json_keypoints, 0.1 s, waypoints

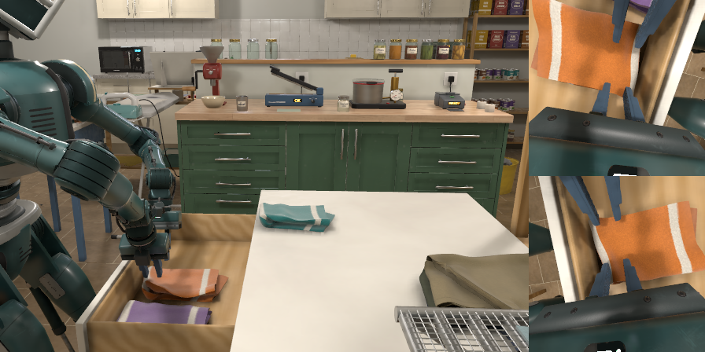R 330 0 739, 2 41 -91, 100 3 3, 24. L 327 90 739, 3 -31 -95, -100 -2 -3, 24. Base. Camera 662 -1088 1312, -4 96 -28, 100 4 0
{"right": {"points": [328.1, -48.9, 848.2, 308.0, -0.9, 737.9, 351.8, 0.6, 739.3]}, "left": {"points": [323.1, 126.7, 853.3, 304.9, 89.1, 738.6, 349.2, 90.1, 739.8]}, "base": [0.0, 0.0, 0.000]}

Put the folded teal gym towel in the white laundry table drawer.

{"right": {"points": [328.2, -48.7, 852.2, 308.0, -1.0, 741.8, 351.8, 0.6, 743.1]}, "left": {"points": [321.8, 126.8, 857.2, 305.0, 89.1, 742.3, 349.3, 90.1, 744.1]}, "base": [0.1, -0.3, 0.000]}
